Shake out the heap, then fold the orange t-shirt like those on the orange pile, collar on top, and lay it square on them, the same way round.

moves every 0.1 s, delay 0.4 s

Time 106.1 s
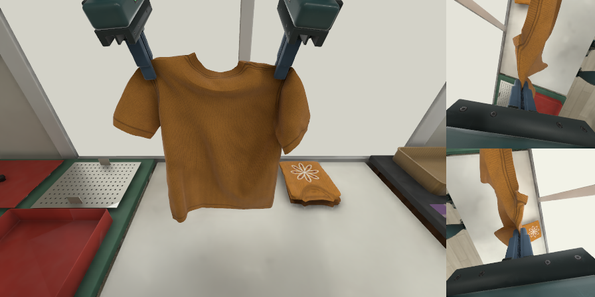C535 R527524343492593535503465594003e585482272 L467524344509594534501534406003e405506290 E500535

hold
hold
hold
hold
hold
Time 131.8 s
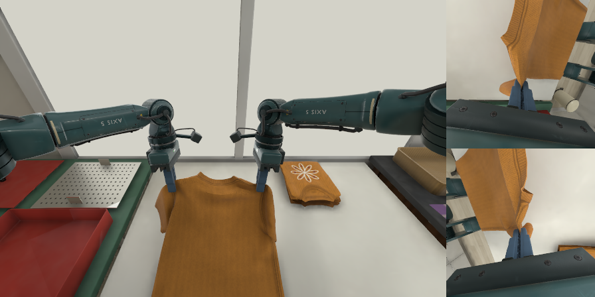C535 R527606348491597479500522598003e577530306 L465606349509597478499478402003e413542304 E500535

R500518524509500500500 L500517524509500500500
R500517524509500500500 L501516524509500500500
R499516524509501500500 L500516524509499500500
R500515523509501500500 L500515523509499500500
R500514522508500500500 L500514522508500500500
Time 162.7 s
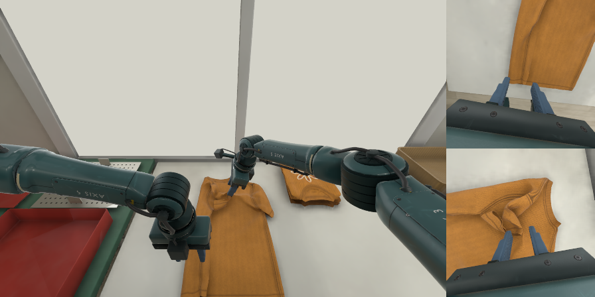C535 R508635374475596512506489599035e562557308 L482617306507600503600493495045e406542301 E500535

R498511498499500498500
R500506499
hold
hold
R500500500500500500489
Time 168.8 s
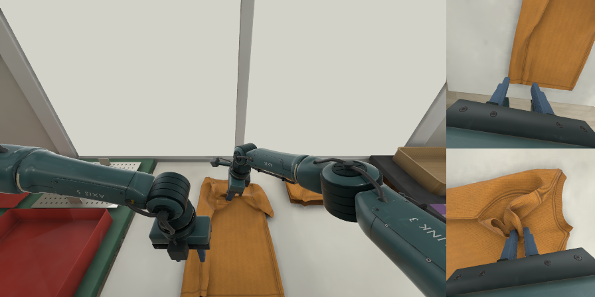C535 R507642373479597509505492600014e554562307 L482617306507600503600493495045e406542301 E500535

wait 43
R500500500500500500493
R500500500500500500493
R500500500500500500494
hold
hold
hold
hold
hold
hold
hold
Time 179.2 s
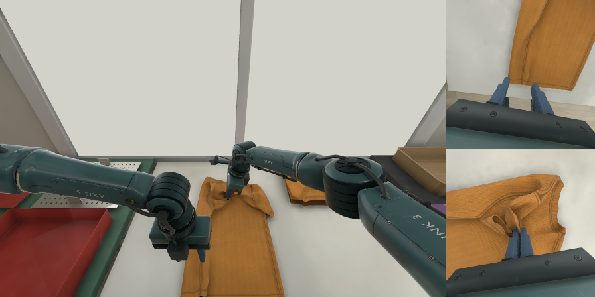C535 R506639373479597510505490599004e556560308 L482617306507600503600493495045e406542301 E500535

R496489500501500500500
R497494500
hold
hold
hold
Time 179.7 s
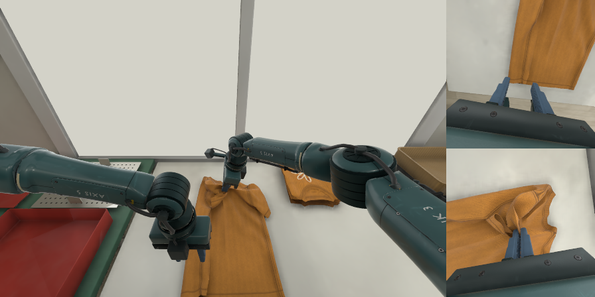C535 R503631373479597513505487599004e557555309 L482617306507600503600493495045e406542301 E500535

hold
hold
hold
hold
hold
hold
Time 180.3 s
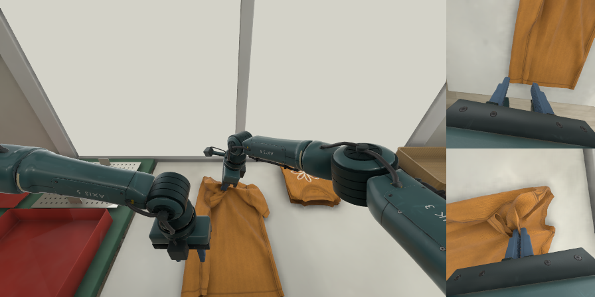C535 R502631373479597514505487599004e557554309 L482617306507600503600493495045e406542301 E500535

R503504500
R506509501
R508513502499500500500
R508514501
R509514501499500500500
R509514501499500500500
R508513501499500500500
R506511501499500500500
R504506500
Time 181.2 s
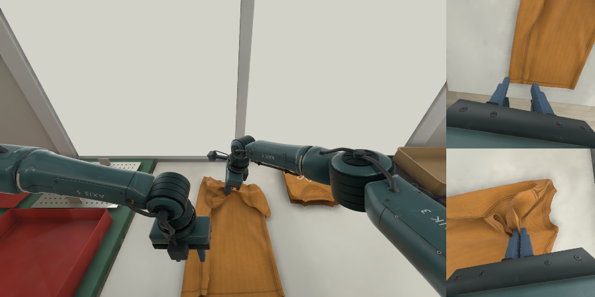C535 R506636373479597512505488599004e557558308 L482617306507600503600493495045e406542301 E500535

R501502500
hold
hold
hold
hold
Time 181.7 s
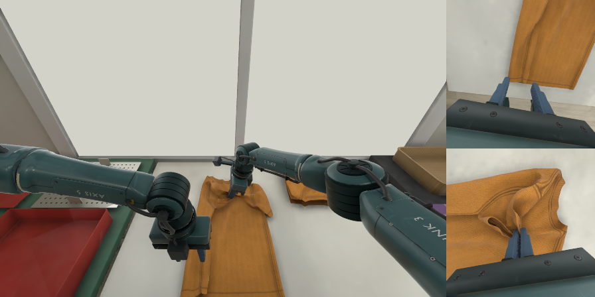C535 R509642374479597511505490599004e557562307 L482617306507600503600493495045e406542301 E500535

hold
R500500500500500500520
hold
hold
hold
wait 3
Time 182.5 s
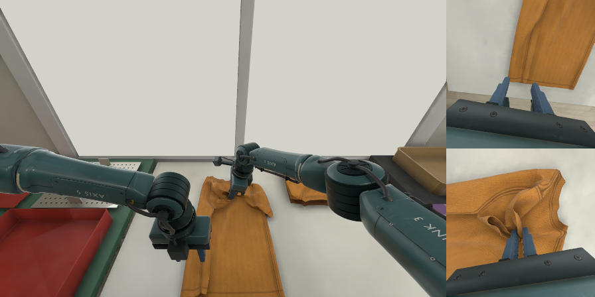C535 R509642374479597511505490599020e556562307 L482617306507600503600493495045e406542301 E500535

hold
R501493500500501500503
R503486500501502501504
R504482499502502502500
R504481499502502502500e519483502
R505479499502502502500e517482503
R505479498501503502504
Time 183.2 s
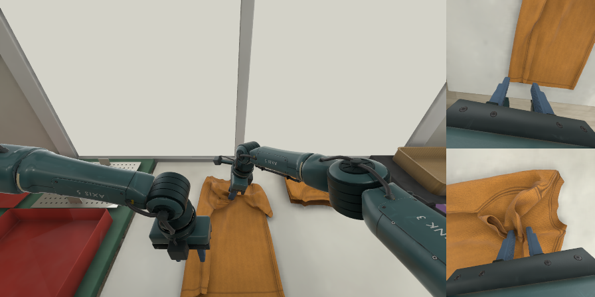C535 R510639374479597512507489599028e559559308 L482617306507600503600493495045e406542301 E500535

R507480498501505502500
R509479497502508501503
R511478497502511501500
R512477496502514502500
R513477495502515503500
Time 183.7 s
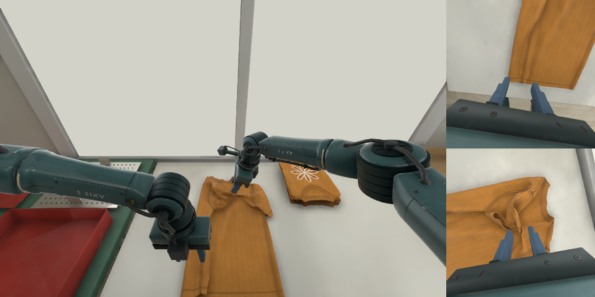C535 R512628373476596517513486598032e570551308 L482617306507600503600493495045e406542301 E500535

R514478494501516503504
R514479494501517504500
R513480494501516504500
R512482496501514503500
R510485497501512503500
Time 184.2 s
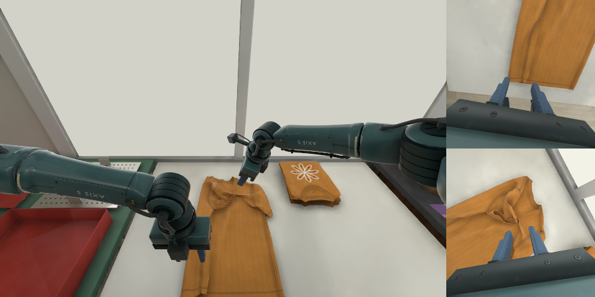C535 R519616371478594527539483591039e582540306 L482617306507600503600493495045e406542301 E500535

R505492498
R501498499500502500500
R500500500
R500500500500500500500
L501500501500499500500
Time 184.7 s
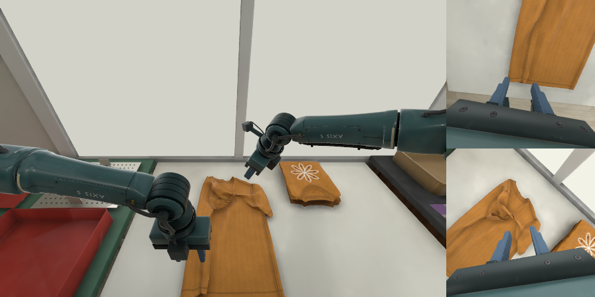C535 R525607369479592534559484579039e589533302 L482617306507600503600493495045e406542301 E500535

R503501500 L502500510501495499500
R505502501499501500503 L504501520501490497500
R506503501499502500500 L505501527501487496500e502500501
R507503502499503501500 L505501531501486496497
R508503502499503501500 L506501534501484496500
R508502502 L507501536501483495500
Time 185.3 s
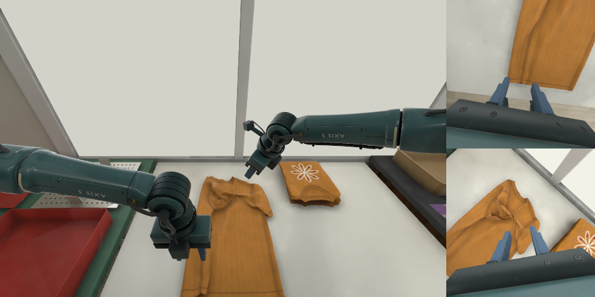C535 R526607369480592534560484578039e590533302 L483617309508600505600492500045e406543301 E500535

R509502501499502500500 L507501537501483495500
R509503501499503501500 L508501538501482494496
R510504502499504501500e503498498 L508502538500481494500
R510504502499503501500 L508502538500482494500
R510502502499503500500 L507502536500482494500
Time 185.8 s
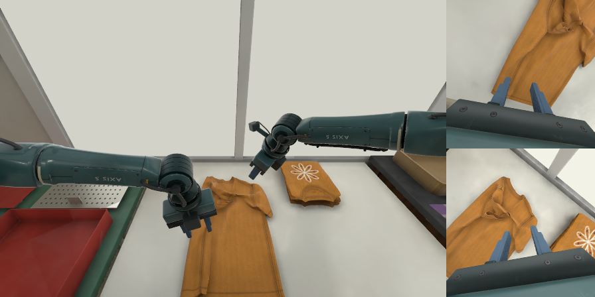C535 R530609369480592533563486576042e592534301 L486618327514599509594484529042e409545303 E500535

R511503502499503500503 L507502533500483494500
R510504502499503501500 L508502530499484494500e512503504
R510504502499503501500 L508502526499485494497
R511503502499504500500 L507504523499486495500
R510503501499504500500 L507507520498486495500
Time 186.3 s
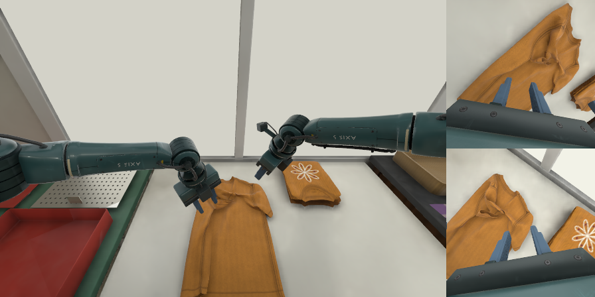C535 R535610370481593533568488572042e594534300 L490619348521597514577475559038e415549305 E500535

R509503501499503501500 L508509519498487495500
R509503502499503501500 L508512517498487496500
R509503502499503501500 L509513516498487496500
R509503501499502500500 L509514515497488495500
R508503501499502500500 L508514514497489496500
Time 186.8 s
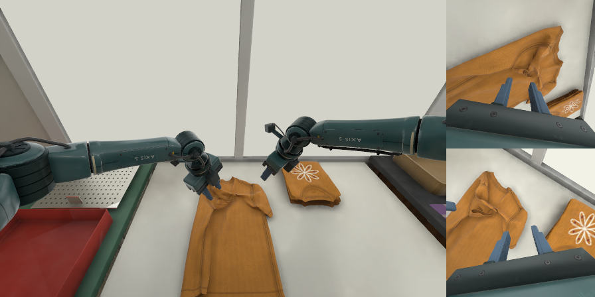C535 R541612371482593532573490568045e596535299 L494621361526595518554470579035e422553307 E500535

R507503502499502500500 L507514513498489496500
R506502502499502501500 L507512512498490496500
R505501501500502501500 L505510510498492497500
R504501500500501500500 L503505506
L501502502500498500500
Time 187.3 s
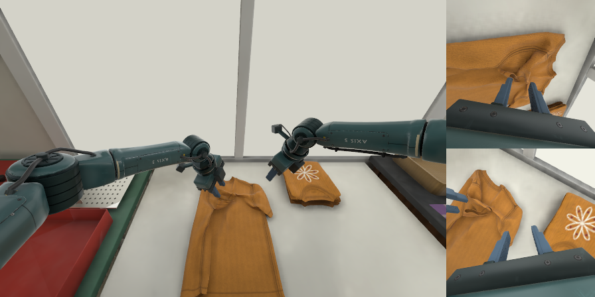C535 R545614372483593531576493564045e597537298 L499629369529594519532472590035e431559308 E500535

R500500500
hold
L500500500
L500505501
L501510501500500501500
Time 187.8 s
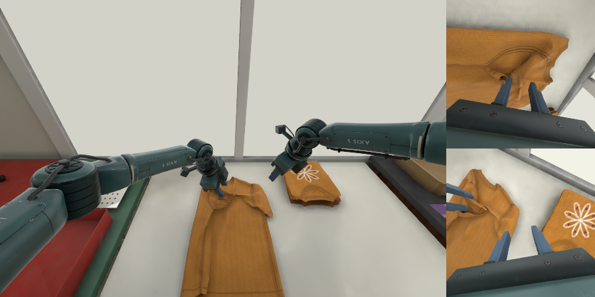C535 R547615372483594531577493563045e598537298 L501633373531593520522473594035e435561308 E500535

L502514501499501502500
L502515501
L502514501499500501500
L501512501
L501506501500500501500
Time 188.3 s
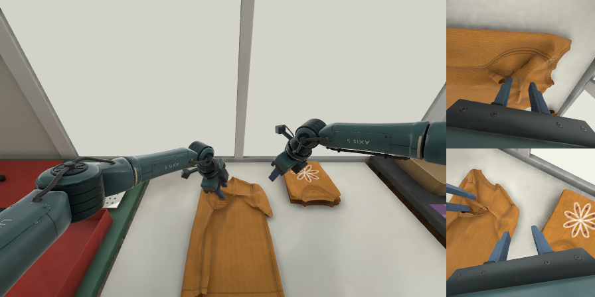C535 R547615372483594531577493563045e598537298 L501636373529594519523473594035e438563307 E500535

L500502500
hold
L500500500500500500489
hold
hold
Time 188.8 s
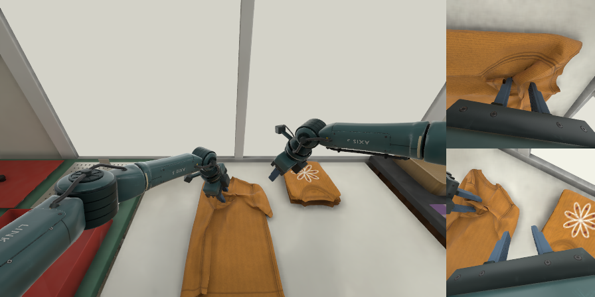C535 R547615372483594531577493563045e598537298 L502641373528594519523475594035e442566307 E500535

hold
L500500501500500500490
hold
L500500500
hold
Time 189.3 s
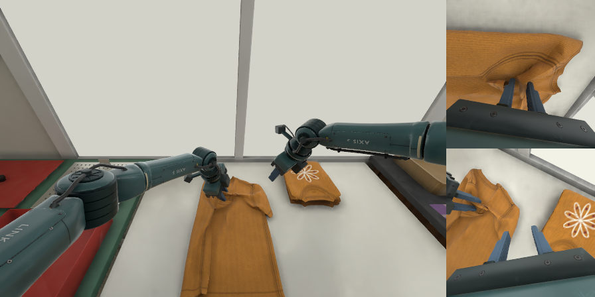C535 R547615372483594531577493563045e598537298 L501641373528594518523475594024e442566307 E500535

hold
L500500500500500500493
L500500500500500500493
hold
hold
L500500500
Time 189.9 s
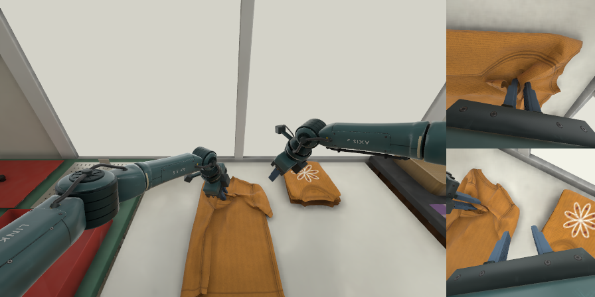C535 R547615372483594531577493563045e598537298 L501641374528594518523475594010e443566307 E500535

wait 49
L499496500501501501500
L497492500501503502500
L495489501501505503495
L495488501502506503500
L496489501502505503500
L497490501501504502500
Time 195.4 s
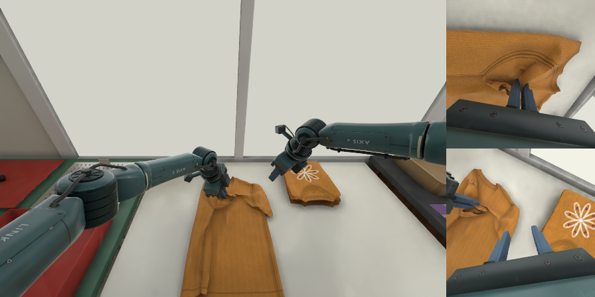C535 R547615372483594531577493563045e598537298 L501640373527594519525474593005e441565307 E500535

L498494501500503501500
hold
L500500500
hold
hold
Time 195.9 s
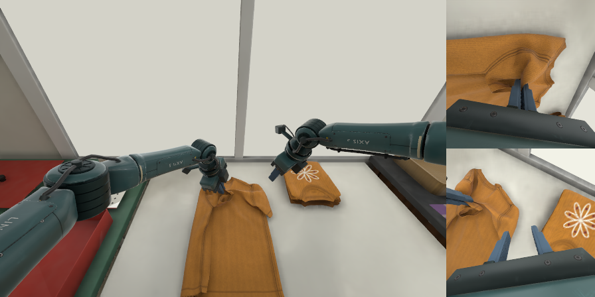C535 R547615372483594531577493563045e598537298 L499634374524595519534473590003e439561308 E500535

hold
L496496500501504502500
L492491501503509503500
L488487501504512504500
L487486501503513505500
L486486501503514506500
L486485501504515506500
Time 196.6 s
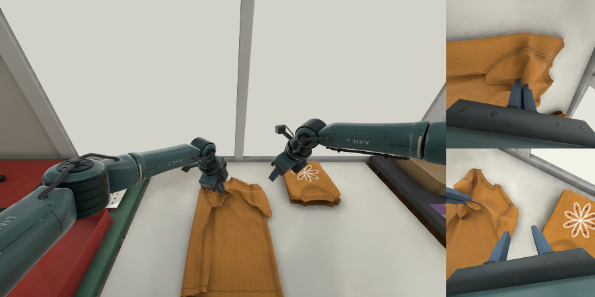C535 R547615372483594531577493563045e598537298 L498633374523595519539473588003e438560308 E500535

L484486501504516505500
L484488501504516505500
L485491502503516505500
L484494502503517505500
L484497502503517504500
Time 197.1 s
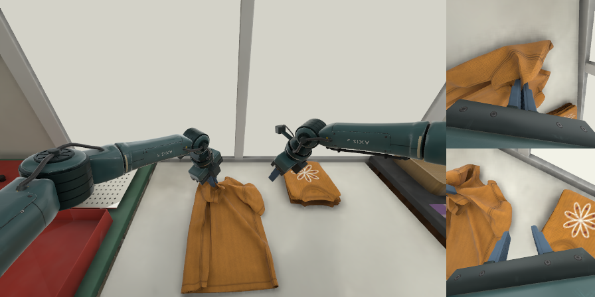C535 R547615372483594531577493563045e598537298 L490625375519596520563472572003e431554309 E500535

L483500501503516503500
L482501501503517503500
L481502501502518504500
L482503502502518504500
L481503502502518504500
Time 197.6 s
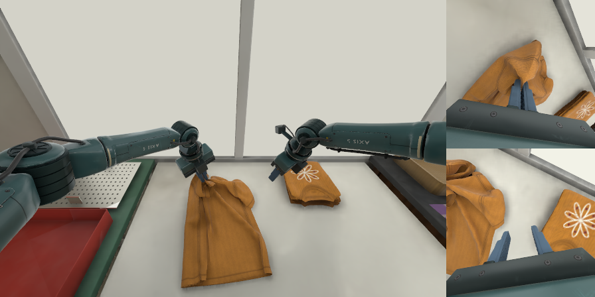C535 R547615372483594531577493563045e598537298 L482621376517596520584475547003e425553308 E500535

L481503501502518503500
L481504501502518503500
L482504502503518503500
L483504502503518503500
L484506501502518503500
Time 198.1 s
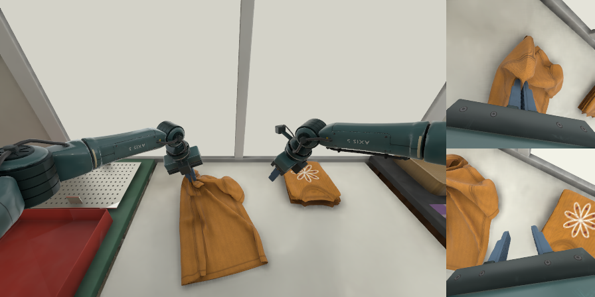C535 R547615372483594531577493563045e598537298 L471623376517597519597480516003e419553306 E500535

L485509501502517503500
L485511501502517503500
L484513501502518502500
L485515501503518502500
L485516501503517501500
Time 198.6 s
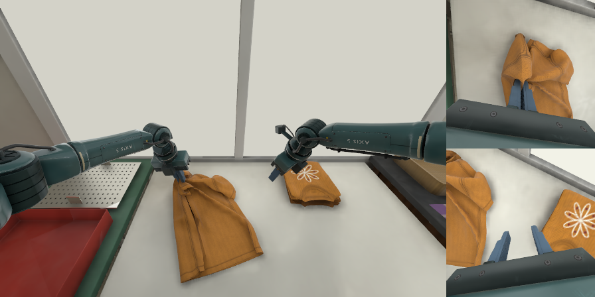C535 R547615372483594531577493563045e598537298 L462626377518597517597485482003e416555304 E500535

L487516501502516501500
L488515501502515501500
L490514501502514501500
L491511500502512501500
L495506500502507501500
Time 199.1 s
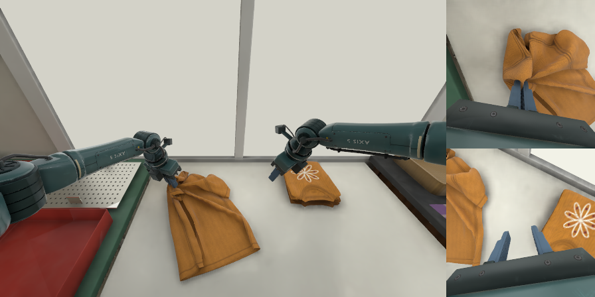C535 R547615372483594531577493563045e598537298 L453634378520597515587490451003e414560303 E500535

hold
L499500500500500500500
hold
L500500500
hold
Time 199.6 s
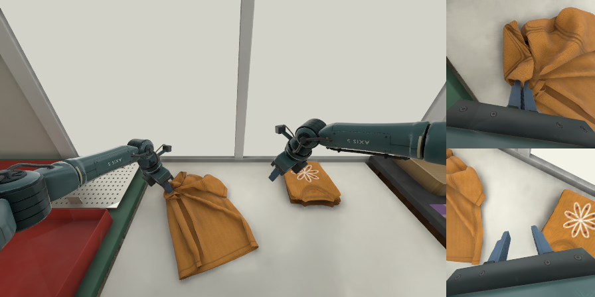C535 R547615372483594531577493563045e598537298 L449639378521597514575493434003e415563302 E500535

L501500500500500500527
hold
hold
hold
hold
hold
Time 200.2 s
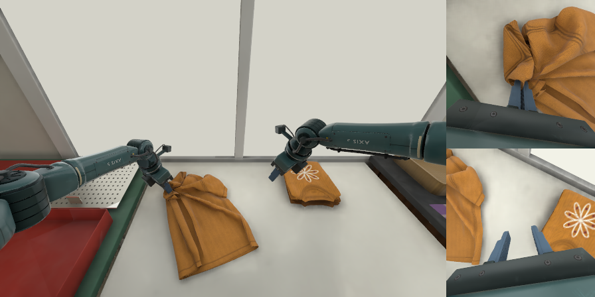C535 R547615372483594531577493563045e598537298 L449639378521597514575493435010e415563302 E500535

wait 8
R494500502501499500500 L499494499
R488499504502498501500 L498488499501501499504
R484499505503497501500 L497483499502502499500
R482499505503497501500 L497481498502502499506
R480499506503497501500 L498480498502501498500
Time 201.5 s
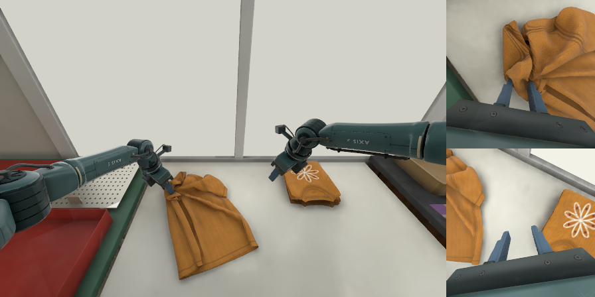C535 R547615372483594531577493563045e598537298 L449639378521597514575493435030e414562302 E500535

R479499507504496501500 L497480497502501498500
R478499507504495501500 L497481496502503498500
R477498507505495501500 L497481494502504498503
R476499507505496501500 L497481491503504497500
R476499508505496501500 L497479489503505497500
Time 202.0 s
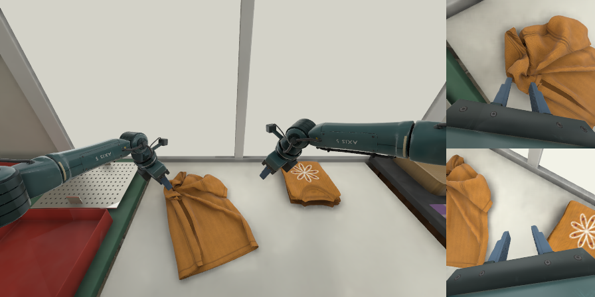C535 R537614375480591535574491567045e592538301 L448629377524596517574493433036e406557300 E500535

R475499508505496501500 L497479486504506497500
R475498508505496501500 L497480484504507496500e478489485
R475498508505495501500 L497480483504508496500e479490484
R475498508505495501500 L497479483504508496504
R476499508505496501500 L497480482504508496500
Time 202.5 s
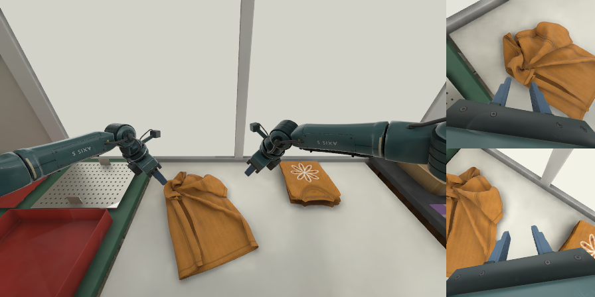C535 R525613380475588541568486572045e585540305 L446618372530593520568494427039e396553294 E500535

R477499507505496501500 L496480482505508496504
R478499507505496501500 L497481482505507496500
R479499507504497501500e483501504 L498482482505507497500
R481499506504497500500 L498483483505507497500
R483498506504497500500 L497484485504506497500
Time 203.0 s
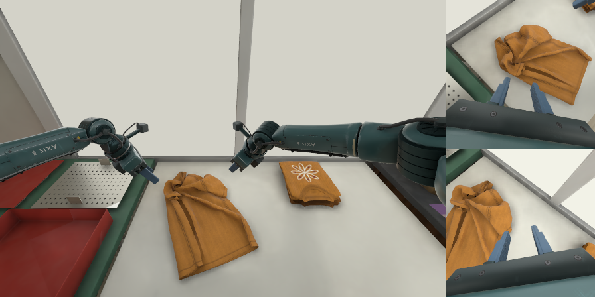C535 R511613384470583547562480576045e576543307 L444607363539589523556497417045e385549284 E500535

R484499505504497501500 L497486487503505497500
R486499504503498501500 L498489490503504498500
R492500503502499500500 L499494494502503499500
L500498498
hold
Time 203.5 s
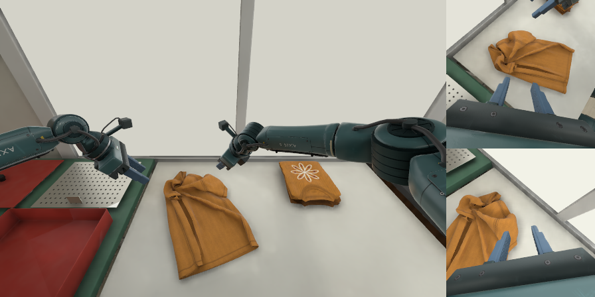C535 R500612388466579551557475578045e568544309 L443597354547584526545502411045e377547275 E500535

hold
hold
hold
R502498498500499500500 L502503506499495501500
R505496497500498501500 L505506512497490501500
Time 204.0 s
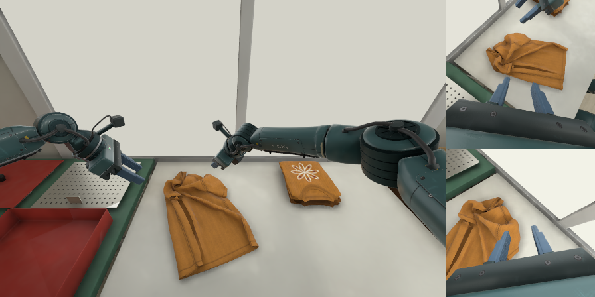C535 R497612389465578552556473578045e566544309 L442594352549583526542503409045e376547273 E500535

R507495496500497502500 L508508516496487502500
R507495496500497501500 L508509518497486502500
R508494495501497501500 L509510520497485502500
R508493495501497502500 L509511521497483502500
R509493495501496502500 L510511522497482502500
R509493494501496502500 L509511522498482502497
